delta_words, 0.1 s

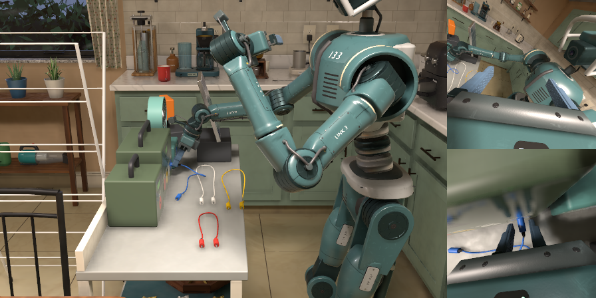R -180 633 1764, -47 89 1, 1 0 100, 31. L 84 159 1273, 36 13 92, 88 -38 -29, 110. Base. Camera 1494, 0 31 95, 100 0 0

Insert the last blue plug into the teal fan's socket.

R right 14 up 22 near 13 tipaway 1 ccw 5 tipright 1 L right 0 B500500500
